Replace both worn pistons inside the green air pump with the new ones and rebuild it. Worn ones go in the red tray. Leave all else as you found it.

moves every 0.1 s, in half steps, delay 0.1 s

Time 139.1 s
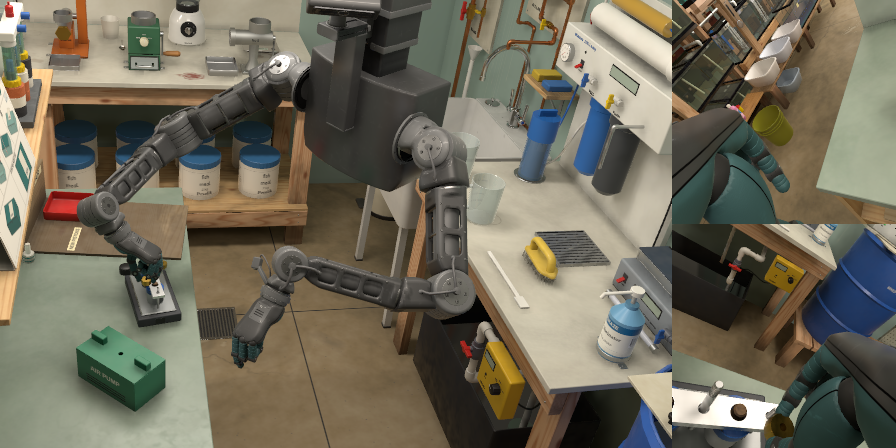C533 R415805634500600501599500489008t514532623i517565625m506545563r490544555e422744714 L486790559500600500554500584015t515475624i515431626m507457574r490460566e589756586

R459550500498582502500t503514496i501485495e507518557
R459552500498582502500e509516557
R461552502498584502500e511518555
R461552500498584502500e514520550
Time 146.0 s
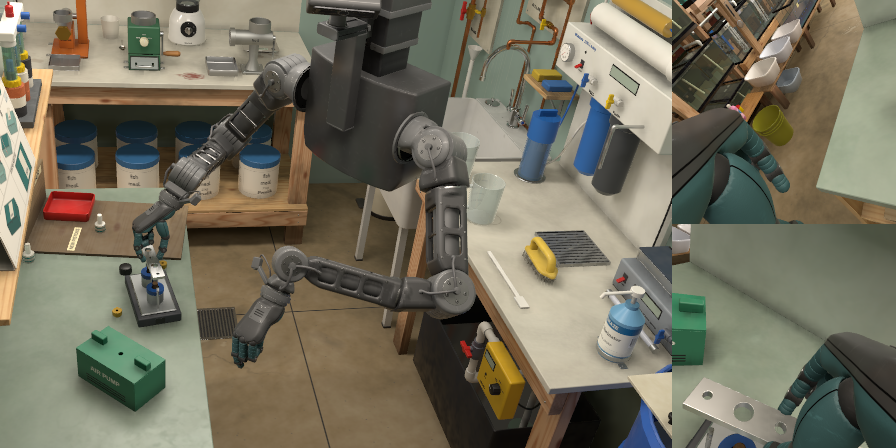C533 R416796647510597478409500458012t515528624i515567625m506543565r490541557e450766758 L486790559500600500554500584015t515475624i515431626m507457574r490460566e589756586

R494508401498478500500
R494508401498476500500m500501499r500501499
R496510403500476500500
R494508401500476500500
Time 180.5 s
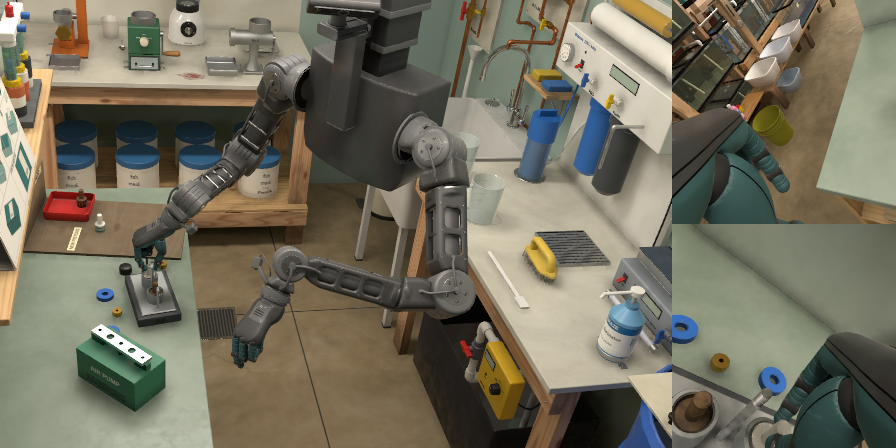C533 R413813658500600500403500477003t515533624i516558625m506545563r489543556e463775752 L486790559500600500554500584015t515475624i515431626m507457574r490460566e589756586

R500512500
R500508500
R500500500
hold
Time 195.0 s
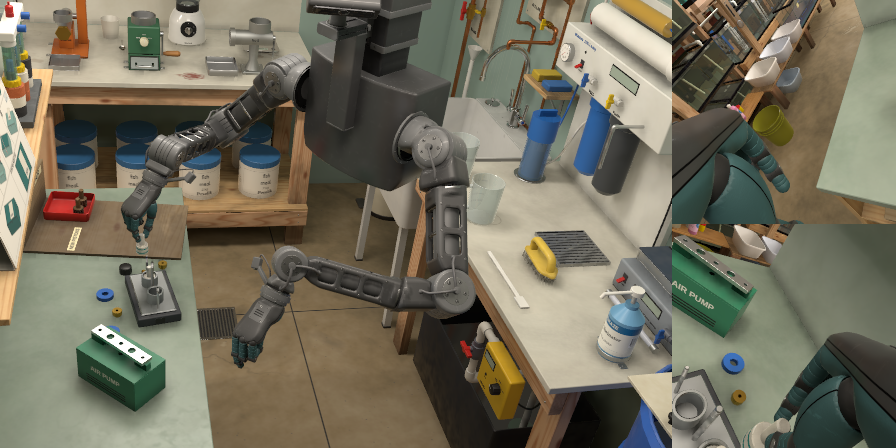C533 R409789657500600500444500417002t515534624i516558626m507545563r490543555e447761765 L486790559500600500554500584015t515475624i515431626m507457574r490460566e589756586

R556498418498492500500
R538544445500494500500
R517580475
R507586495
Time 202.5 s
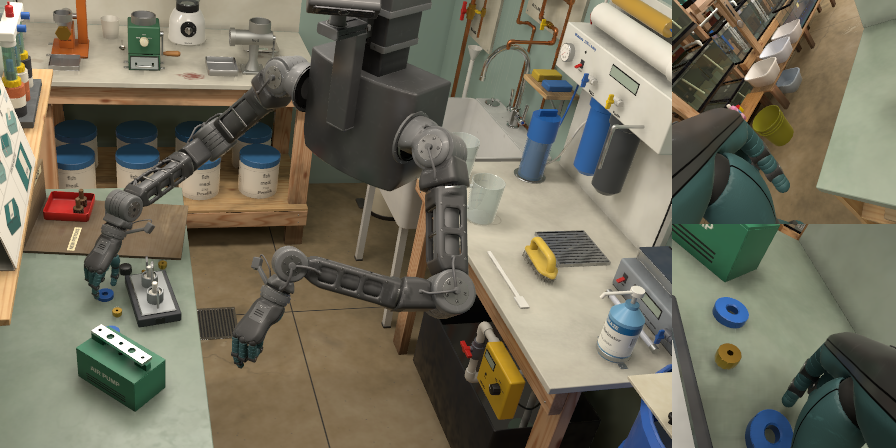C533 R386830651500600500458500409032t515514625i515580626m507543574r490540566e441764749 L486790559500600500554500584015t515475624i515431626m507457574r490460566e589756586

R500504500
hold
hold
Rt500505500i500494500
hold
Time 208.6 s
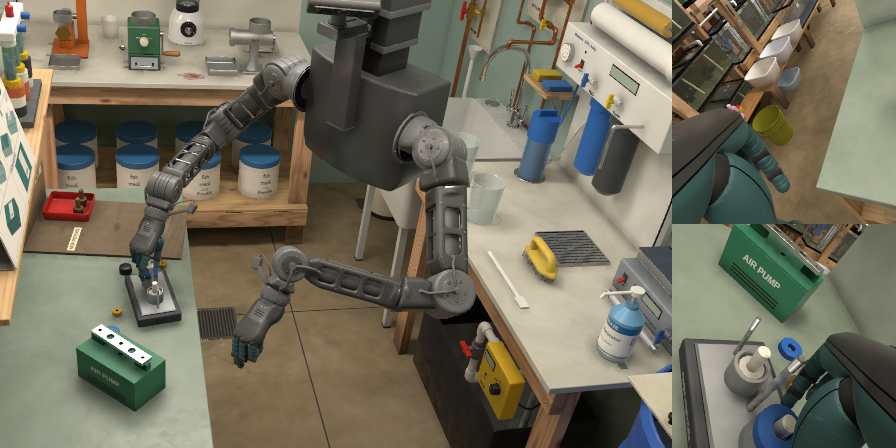C533 R413816658500600500467500406032t515514624i515578626m507544565r490542557e447759767 L486790559500600500554500584015t515475624i515431626m507457574r490460566e589756586

Rt500501500m500500506r500499506
Rm499500505r500499505
Rr500499504
R500488498502500500500m500500503
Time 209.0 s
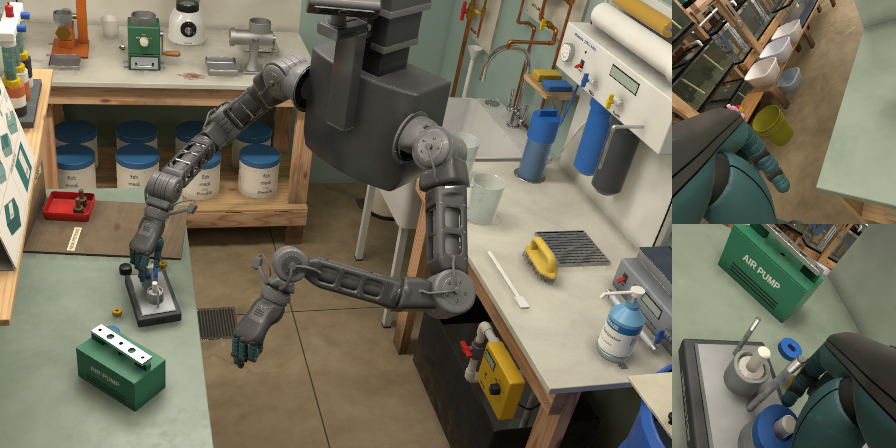C533 R413816658500600500467500406032t515514624i515580626m506543572r490540564e447759767 L486790559500600500554500584015t515475624i515431626m507457574r490460566e589756586

R497464493r500500501
R489448475r500500501
R479452445
R472472419
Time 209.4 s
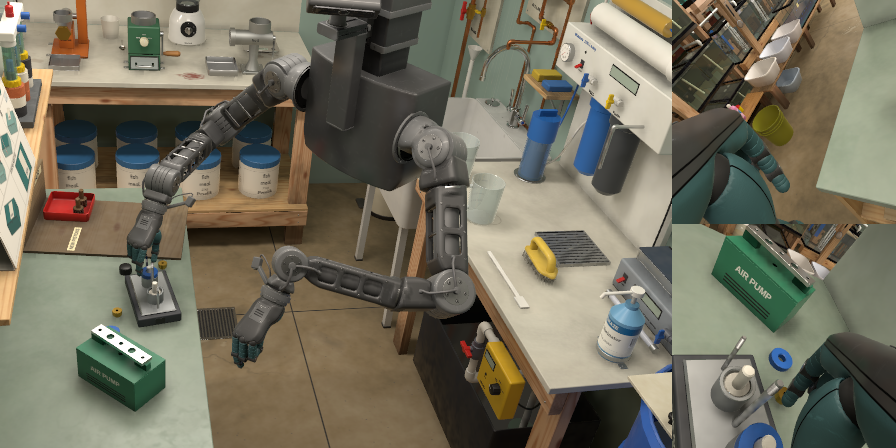C533 R411808655500600501467501406032t515514624i515580626m506544574r490540566e445758766 L486790559500600500554500584015t515475624i515431626m507457574r490460566e589756586

R468500410
R467526412
R469544414502500500500
R470552416
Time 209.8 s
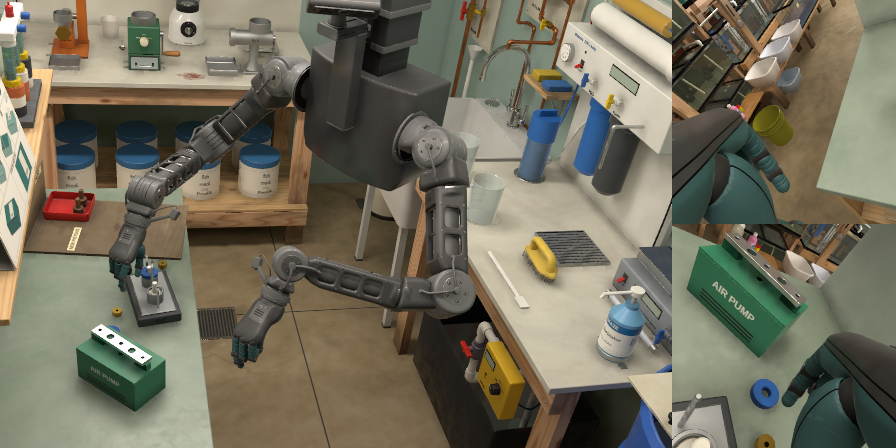C533 R405809638500600501467501406032t515514624i515580626m507544574r490540566e441764746 L486790559500600500554500584015t515475624i515431626m507457574r490460566e589756586

R472554419500500500500
R474552427
R479542443
R485528462
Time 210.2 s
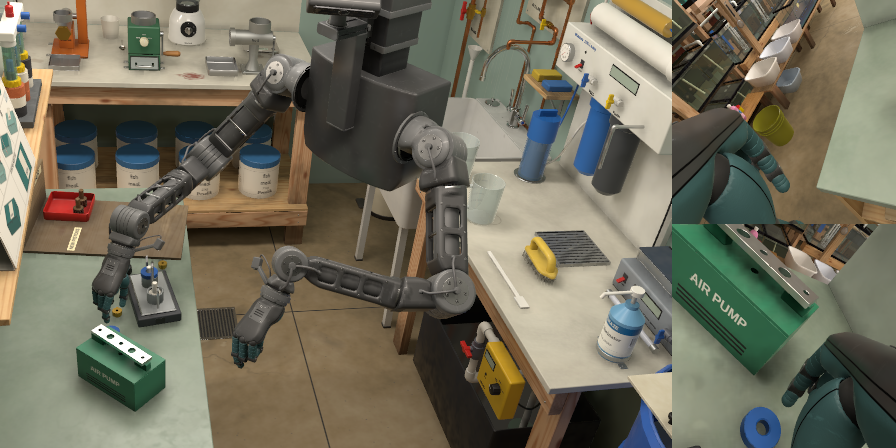C533 R399821618501600502467502406032t515514624i515580626m507544574r490540566e440766726 L486790559500600499554500584015t515475624i515431626m507457574r490460566e589756586

R493512482
hold
hold
hold
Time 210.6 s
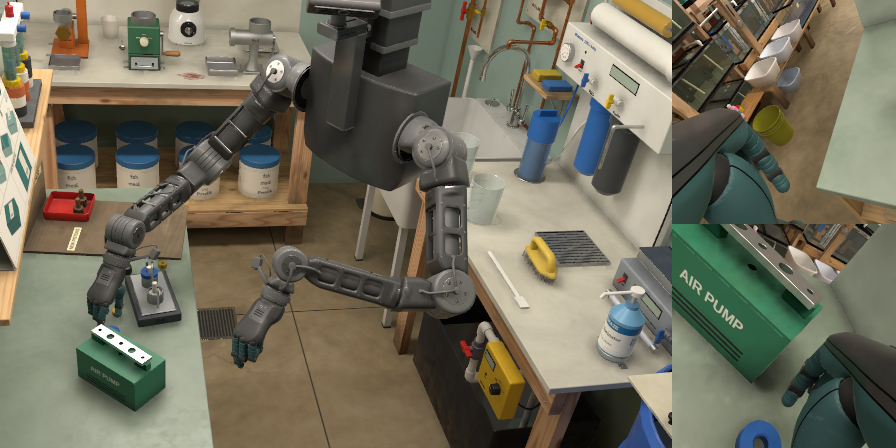C533 R398823615500600502467502406032t515514624i515580626m507544574r490540566e441766720 L486790559500600500554500584015t515475624i515431626m507457574r490460566e589756586

hold
R499518504498500500500
R500536508496500501500
R502542509
R501536504
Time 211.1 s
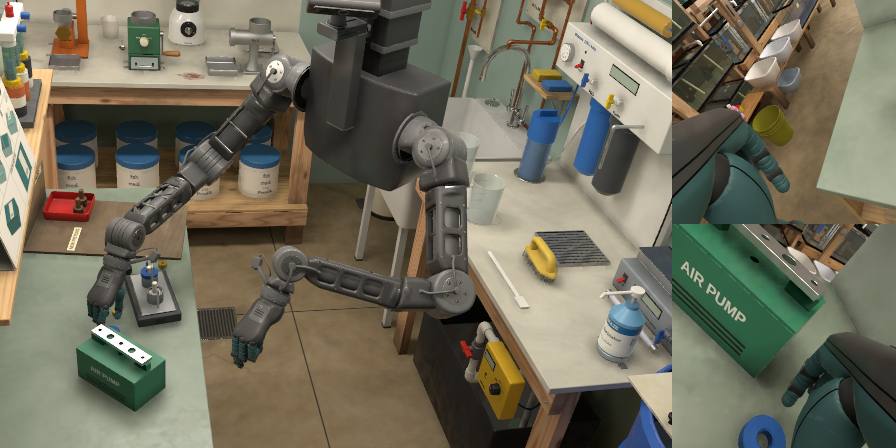C533 R398827615500600500467500406032t515514624i515580626m507544574r490540566e442767720 L486790559500600500554500584015t515475624i515431626m507457574r490460566e589756586

R498520498
hold
R500500500
hold
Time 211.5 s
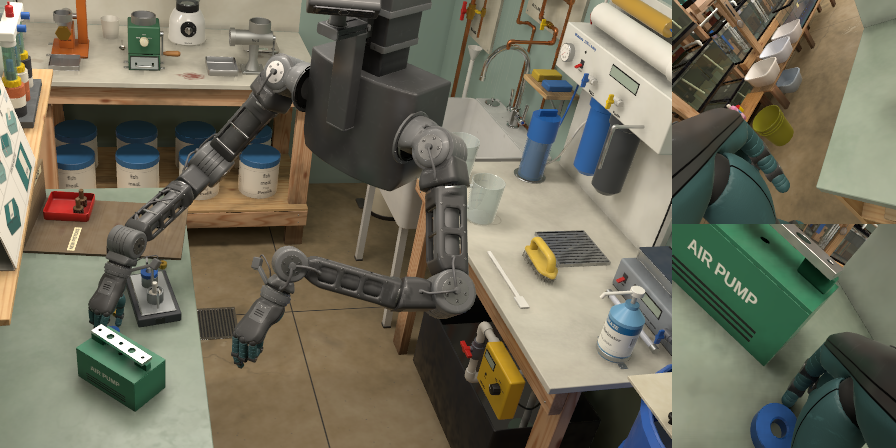C533 R398832616500600500467500406032t515514624i515580626m507544574r490540566e443767719 L486790559500600500554500584015t515475624i515431626m507457574r490460566e589756586

Rt499505500i500494499
hold
Ri500494500
Rt500504500i500496500
Rt500499500i501500500
Rt501505499i501496499m500500499r500500499
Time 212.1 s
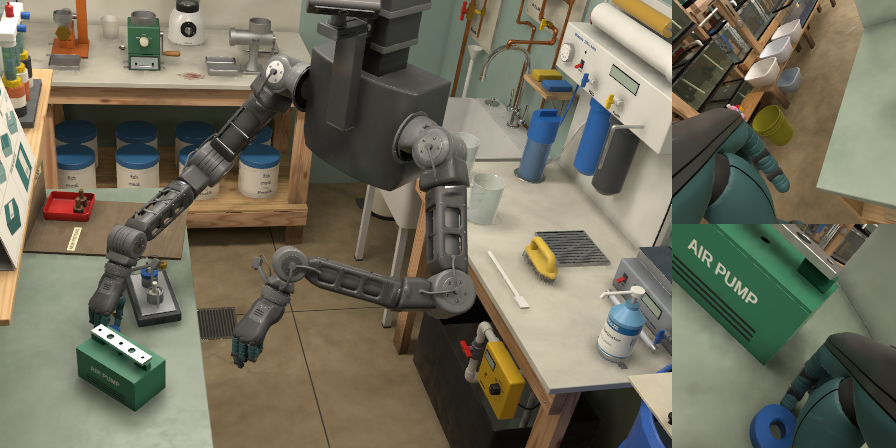C533 R398832616500600500467500406025t515518624i515574625m507544574r490540566e443767720 L486790559500600500554500584015t515475624i515431626m507457574r490460566e589756586

Rt501510498i501491498m500500497r500500497
Rt501513498i501488498
Ri501488498m500500497r500500497
R500496500t501512498i501487498m500500497r500500497
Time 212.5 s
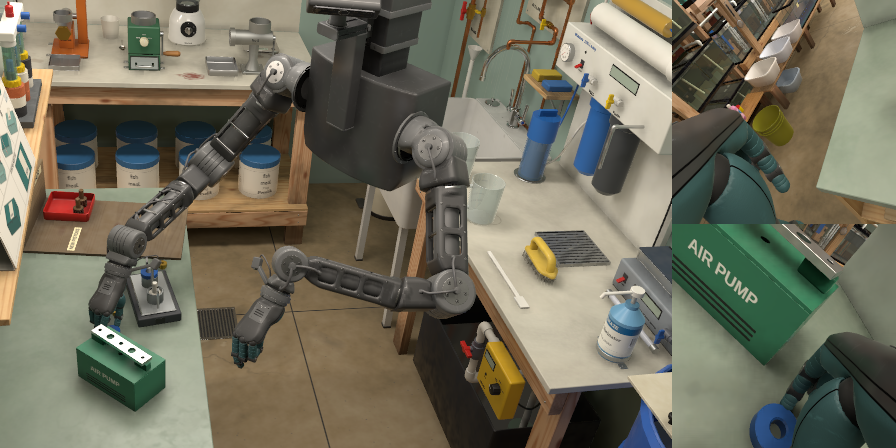C533 R398832616500600500467500406023t515520624i515573625m507544572r490540564e443767720 L486790559500600500554500584015t515475624i515431626m507457574r490460566e589756586

R502490500m500500497
R508470510m500500497r500500497
R520446522m500500497r500500497
R532430541
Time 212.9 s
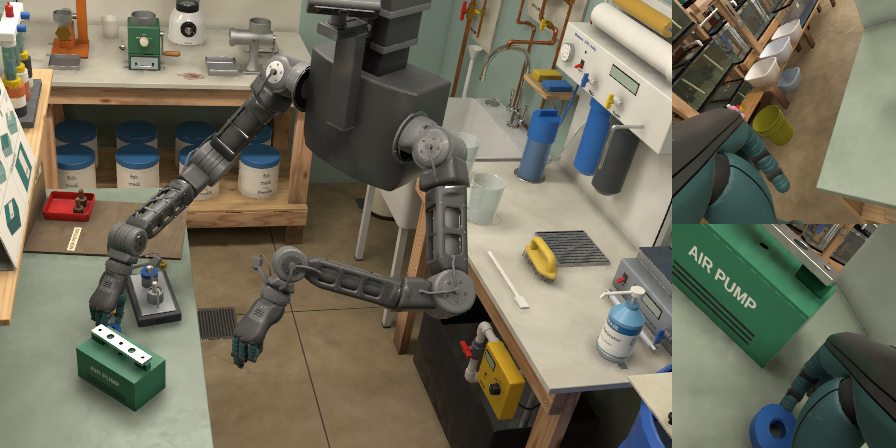C533 R399829617500600500467500406023t515520624i515573625m507544568r490540561e442767722 L486790559500600500554500584015t515475624i515431626m507457574r490460566e589756586

R546426554m500500497r500501498
R553424562
R552422564500500498500
R551422562m500501498r500501499
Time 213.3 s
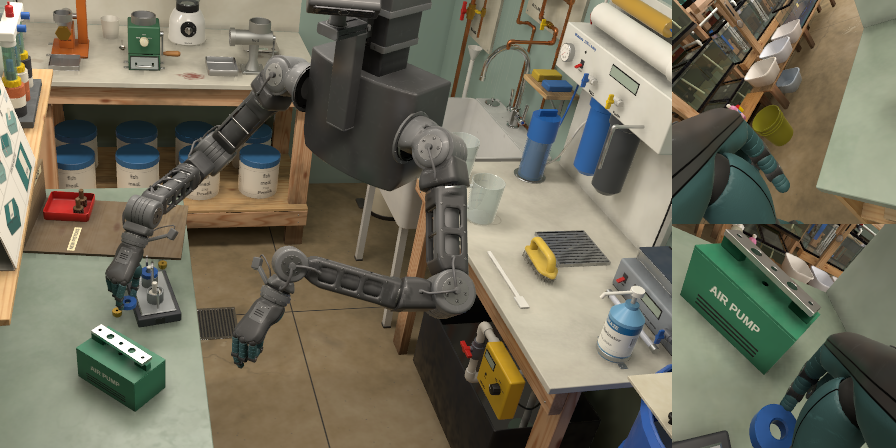C533 R407813628499600500467499406023t515520624i515573625m507544565r490541558e442767737 L486790559500600500554500584015t515475624i515431626m507457574r490460566e589756586

R549430559
R543464550
R531502539r500501499
R516536520
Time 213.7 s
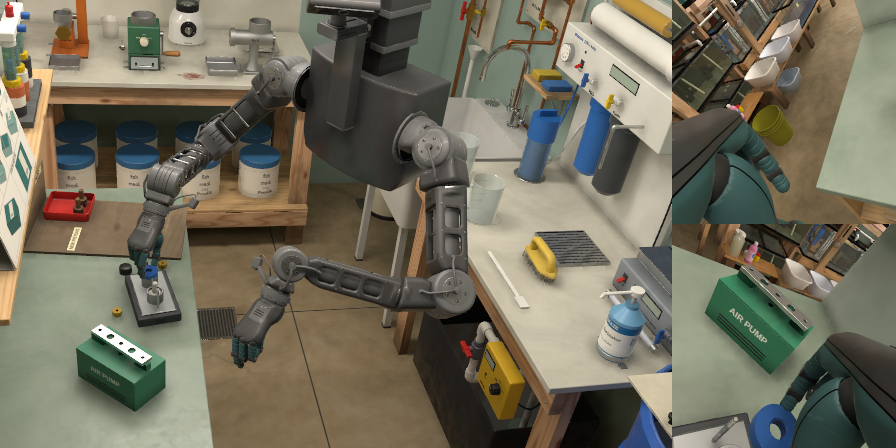C533 R417800640500600499467499406023t515520624i515573625m507545563r490542557e443764752 L486790559500600500554500584015t515475624i515431626m507457574r490460566e589756586

R505552507
R502538500
R500514500
hold
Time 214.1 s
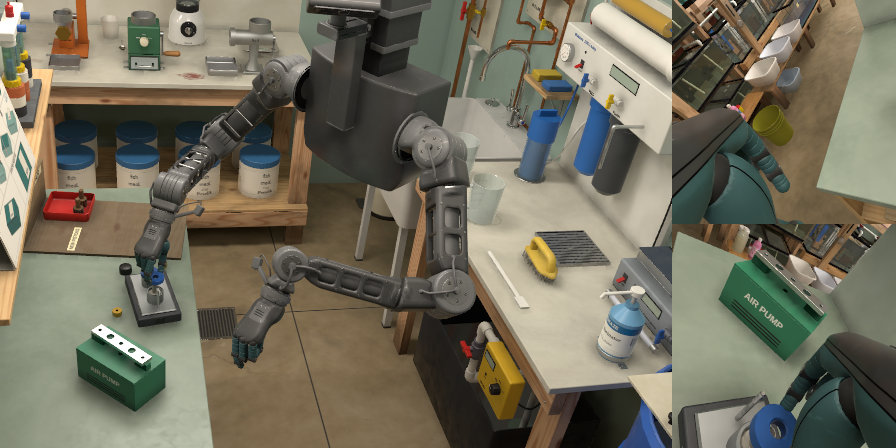C533 R420808643500600500467500406023t515520624i515573625m507545563r490543556e446765755 L486790559500600500554500584015t515475624i515431626m507457574r490460566e589756586

hold
hold
R500500498
R498502498
R498506498
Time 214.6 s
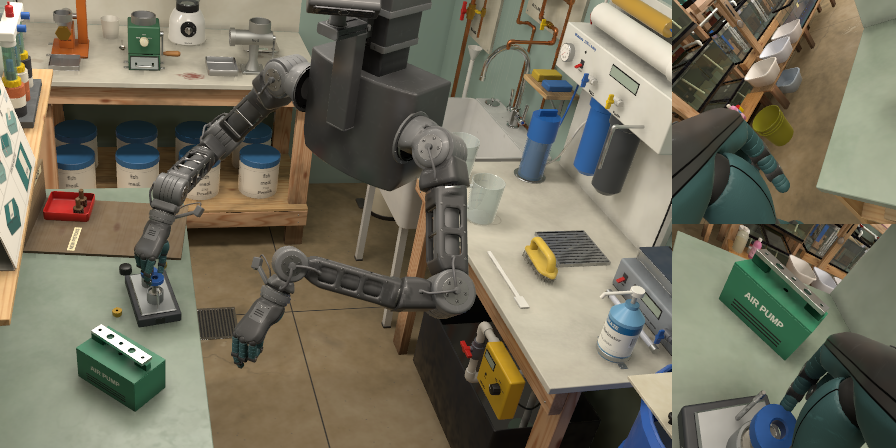C533 R419808643500600500467500406023t515520624i515573625m507545563r490543556e446765755 L486790559500600500554500584015t515475624i515431626m507457574r490460566e589756586

R500508498
R500510500
R500510500
R500510500
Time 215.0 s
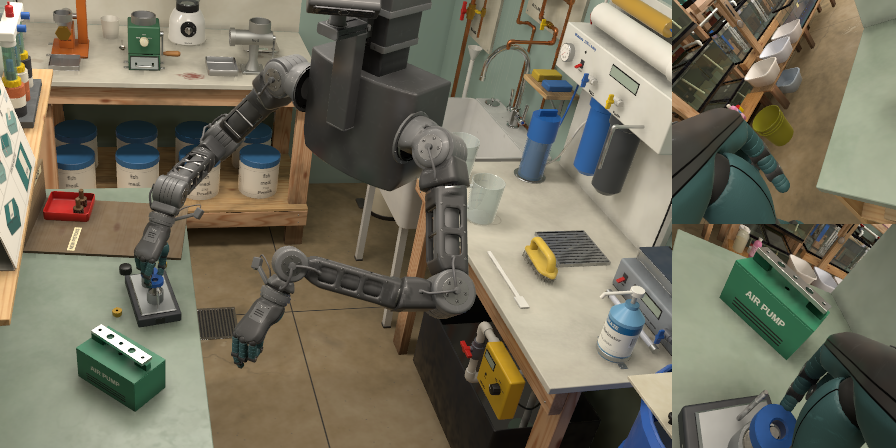C533 R419810643500600500467500406023t515520624i515573625m507545563r490543556e446765754 L486790559500600500554500584015t515475624i515431626m507457574r490460566e589756586

R500510500
R500510500
R500510500
R500512500
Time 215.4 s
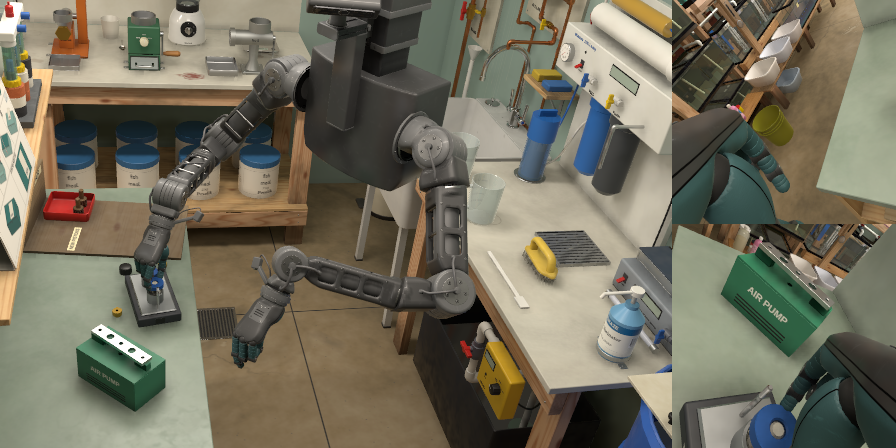C533 R419812642500600500467500406023t515520624i515573625m507545563r490543556e447766754 L486790559500600500554500584015t515475624i515431626m507457574r490460566e589756586

R500512502
R500510502
R500510500
R500510500
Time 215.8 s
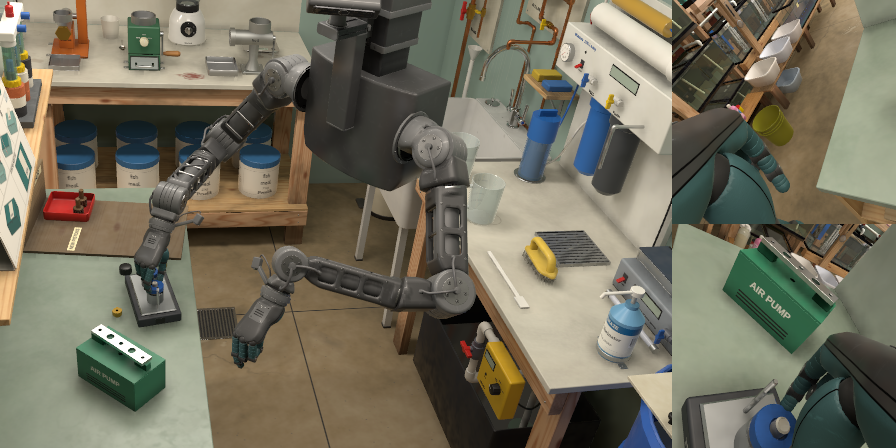C533 R419814643500600500467500406023t515520624i515573625m507545563r490543556e447766754 L486790559500600500554500584015t515475624i515431626m507457574r490460566e589756586

R500510500
Rt500512498
R500500500
hold
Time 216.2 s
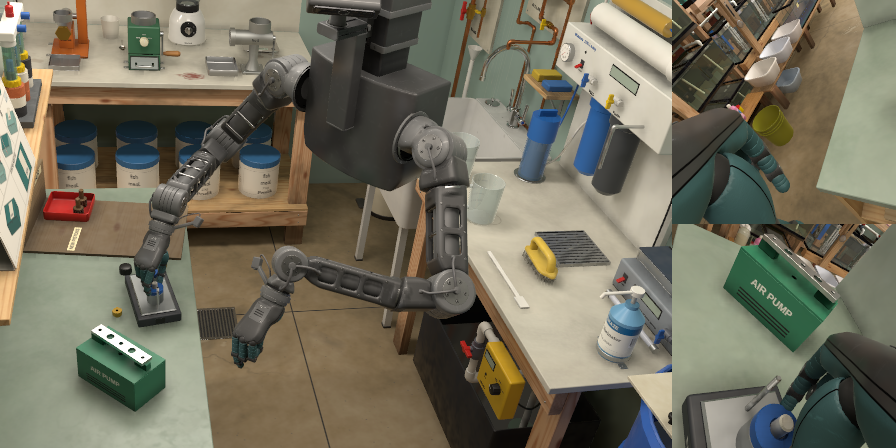C533 R419816642500600500467500406023t515520624i515573625m507545563r490543556e448766754 L486790559500600500554500584015t515475624i515431626m507457574r490460566e589756586

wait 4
Rt500511498i501489498
Rt500505499i501495499
R502502500t500499500i500501500
Rt500497500i500503500
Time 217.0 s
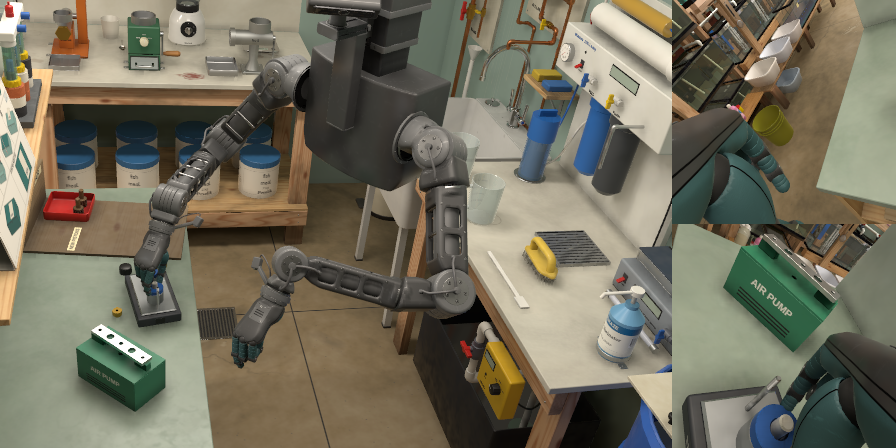C533 R419816643500600500467500406024t514520624i515573625m507545563r490543556e448766754 L486790559500600500554500584015t515475624i515431626m507457574r490460566e589756586

Rt500496500i500504500
R500502500t500495500i500505500m500499504r500499503
Rm500500506r500499505
Rt501498500m500500506r500499505
